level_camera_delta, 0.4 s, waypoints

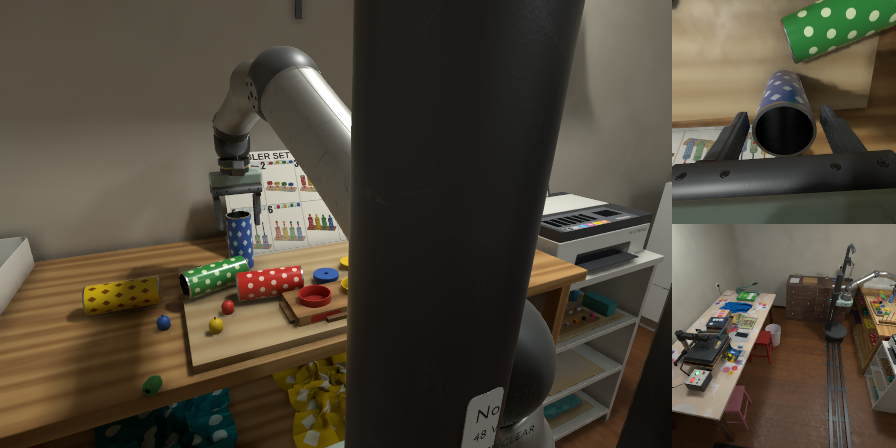R -228 285 837, 0 100 0, -90 0 -43, 75. Base. Camera 419, 0 33 95, 100 -1 0

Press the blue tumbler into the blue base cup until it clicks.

R500500500500500500472 B500500500
